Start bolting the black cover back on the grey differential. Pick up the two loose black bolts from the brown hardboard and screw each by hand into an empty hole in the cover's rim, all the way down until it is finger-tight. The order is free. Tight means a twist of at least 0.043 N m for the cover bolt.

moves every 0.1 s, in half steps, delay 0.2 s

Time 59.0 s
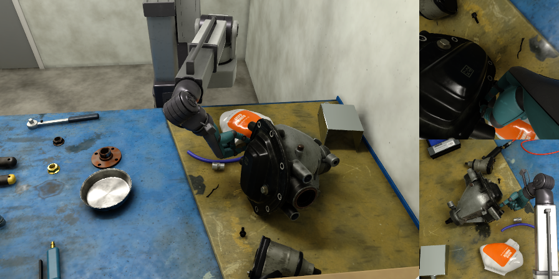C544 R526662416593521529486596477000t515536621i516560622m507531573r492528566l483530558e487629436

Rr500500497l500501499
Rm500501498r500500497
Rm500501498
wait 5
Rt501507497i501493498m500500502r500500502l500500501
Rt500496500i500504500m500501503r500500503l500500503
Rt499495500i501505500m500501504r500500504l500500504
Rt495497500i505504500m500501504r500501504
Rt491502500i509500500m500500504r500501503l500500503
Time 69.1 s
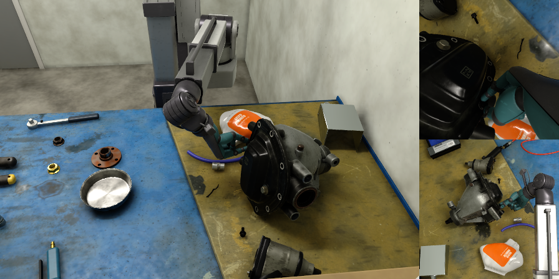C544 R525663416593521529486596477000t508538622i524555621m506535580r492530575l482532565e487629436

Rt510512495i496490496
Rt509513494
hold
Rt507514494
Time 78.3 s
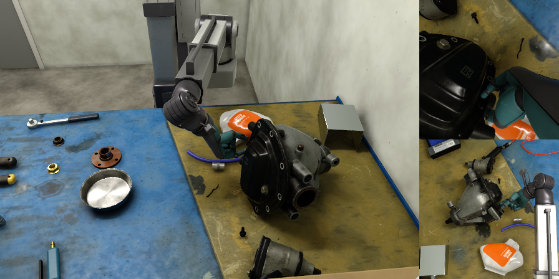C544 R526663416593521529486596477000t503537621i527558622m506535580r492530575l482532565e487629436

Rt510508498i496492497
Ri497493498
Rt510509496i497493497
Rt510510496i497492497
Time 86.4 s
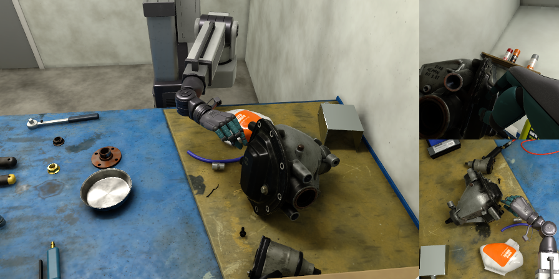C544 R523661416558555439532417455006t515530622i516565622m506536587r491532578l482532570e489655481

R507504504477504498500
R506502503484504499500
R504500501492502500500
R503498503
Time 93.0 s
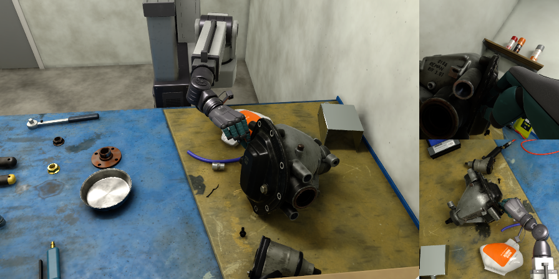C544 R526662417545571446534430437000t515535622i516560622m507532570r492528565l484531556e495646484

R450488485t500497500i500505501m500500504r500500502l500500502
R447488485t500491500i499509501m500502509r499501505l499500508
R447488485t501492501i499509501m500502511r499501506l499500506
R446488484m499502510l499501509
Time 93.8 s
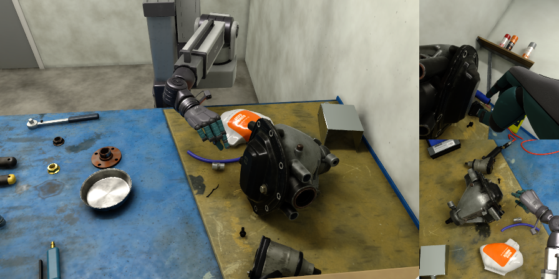C544 R507658410545571446534430437011t515526622i515569623m506535585r492530574l482531567e479643477

Rr500501502l500501502
Rl500501502
hold
R511500505496500499500t500501500i500497500
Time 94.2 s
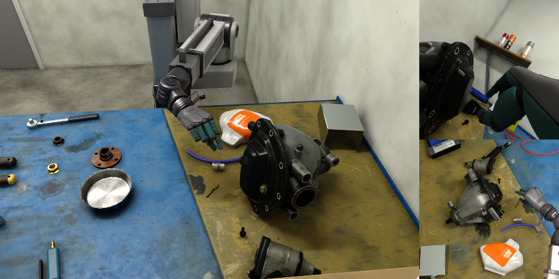C544 R504657410545571446534430437011t515526622i515569623m506536587r492531578l482532570e477642476

R527504512487498496500t501507498i501492499m500500499r500500499l501500500
R548510519477496492500t500502500i500497500m500501500r499500500l501500501
R563516524467494488500t500503499i500497499l501500500
R566518527464492488500t500508498i501491498m500499498r500499497l501500498
R560516524467494488500t499500500i500501500m500500501r500500499l500500501
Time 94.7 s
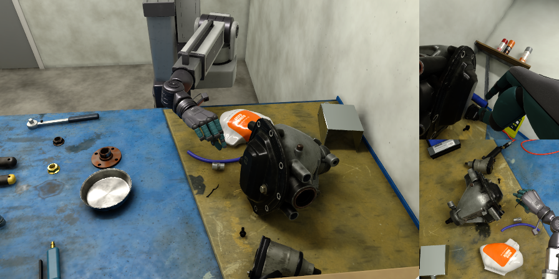C544 R511658412549562439533422446006t516530621i516564623m506536586r491531578l482532570e483651480

R551512519476496491500t500505499i500496500m500499499r500499498l501500499
R541510515486496495500t501510497i501490498m500498496r500499496l501499497
R528506511491498497500t502515495i503485496l502499496
R519504507t500493502i499508501m500501502r500501502l500501502
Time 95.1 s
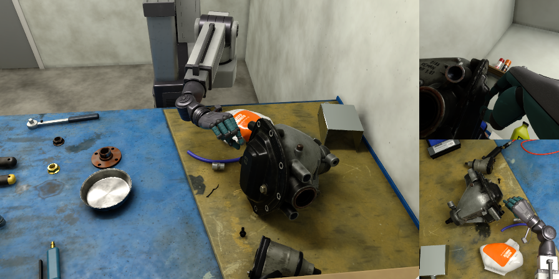C544 R523661416555545430528411465000t515534620i516560622m506536586r491531577l482532569e491661483

R511500505m500501503r500501503l500501502
R510500504t499488504i497514503m500501503r500501503
Rt500493502i499506501m500501501l500501502
Rt500498500i500501500m500501501
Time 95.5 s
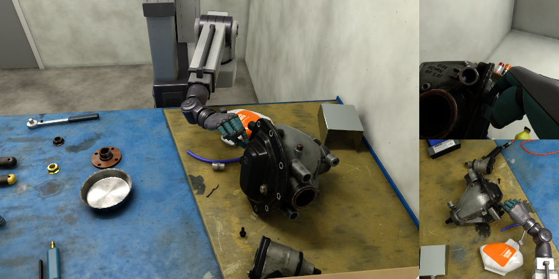C544 R526662417556543429527410467002t515532621i516563622m506535586r491531577l482532569e493662484

hold
R501498501t500501500
hold
hold
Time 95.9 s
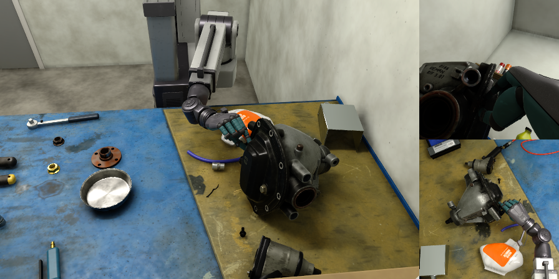C544 R526662417556543429528410467007t515529622i515566622m506536587r491531578l481533570e493662484

R503500503t500502500i499503501
Rt500506499i500500501
Rt500506500i500498500
Rt500505500i501495500
Rt500499500i501495499
Ri501495499
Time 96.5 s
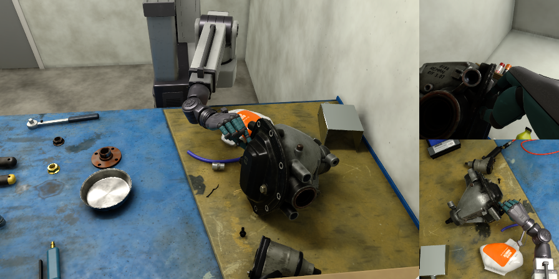C544 R526662417556543429528410467002t515534622i515566623m506536587r491531578l481533570e493662484

Ri500498500
Ri499503501
Ri499503501
Ri500499500
Ri501496499
Ri501495499
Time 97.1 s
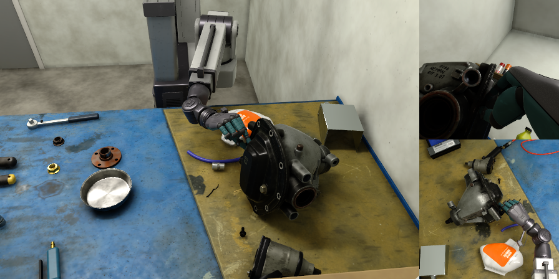C544 R526662417556543429528410467001t515533622i516560622m506536587r491531578l481533570e493662484

hold
Rt500501500i499507501
Rt501510497i500499500m500499498r500499498l501499499
Rt502518493i501489497m500498496r500499496l501499496
Rt503521491i503481494m500498496l502499496
Rm500498496r500499496l502500496
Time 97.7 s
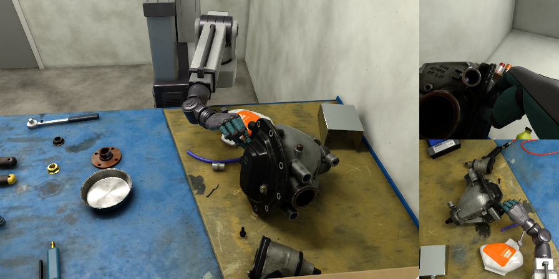C544 R526662417556543429528410467000t515536621i516560622m506536585r492531576l482532569e493662484

Rt503523491i503482494m500498496r500499496l502500496
Rm500499496r500499496l501499496
Ri503483494m500499496r500499496l501499496
Rm501499496r500499496l500499496
Rm501499496r500499496
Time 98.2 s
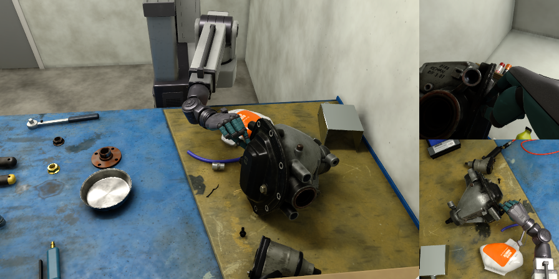C544 R526662417556543429528410467000t514537622i516559622m506533579r492530572l484531562e493662484

Rt504523490m500499496r500499496l500500498
R504496501501500501500m500499496r500500496l500501498
R504496501509500503500
R504496501514502503500m500500497r500500497
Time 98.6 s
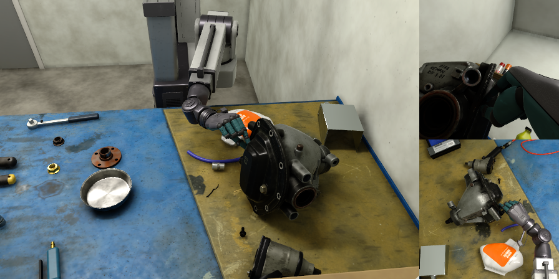C544 R526662417556543429528410467000t514537622i517559622m507532574r492528567l483530558e493662484

R504496501517504505500
R504494501519504507500m500501498r500500497
R506494500519504507500
R504496499517504505500
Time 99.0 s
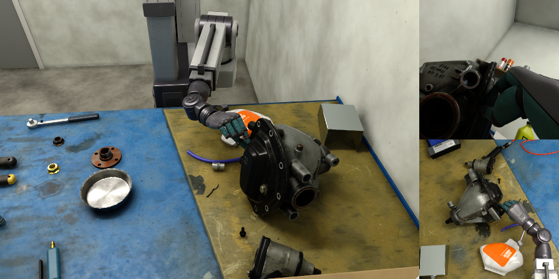C544 R526662417553552433529414458000t514536622i517558621m507532571r492528565l483531557e493657485

R506496500519502507500t506524489
R506496500517504505500
R504496501511502503500
R504498501t509523489i502485495
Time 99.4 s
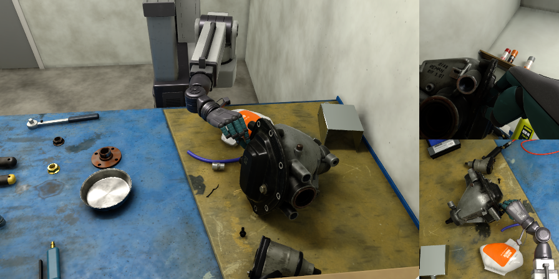C544 R526662417550562439532422446000t513536622i517558621m507533570r492528564l483531557e495651485

R504502501501500501500t506511496i503483494
hold
Rt504509497i501482493
Rt503510496i498481492
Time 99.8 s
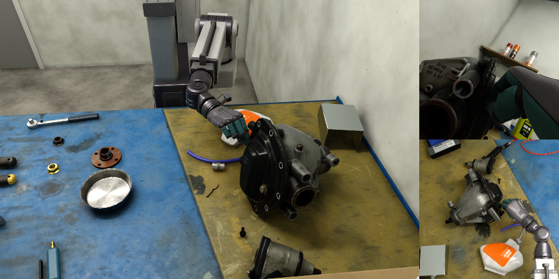C544 R526661417549564441531424443000t514552616i521555621m507533570r492528564l483531557e495650485

R507504507t503511496m500499499
hold
Rt505512495i500480491
hold
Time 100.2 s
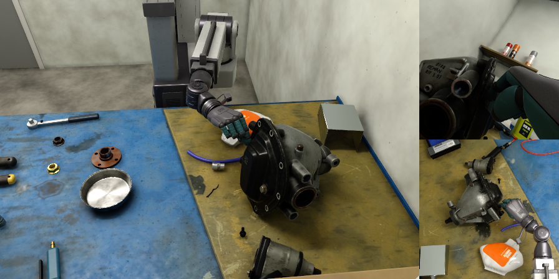C544 R527661417549564441531424443000t512552617i519555621m506533571r492528564l483531557e495650485

R500504503
hold
hold
hold
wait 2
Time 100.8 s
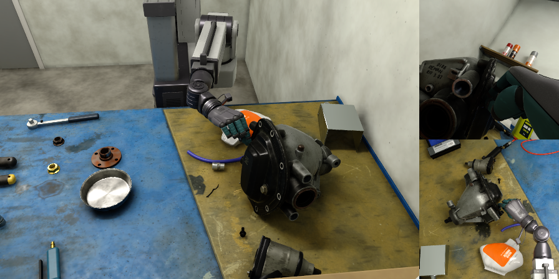C544 R527661417549564441531424443000t514553617i519556621m506534571r492528564l483531557e495650485

hold
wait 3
Ri501478491
hold
Ri501478491
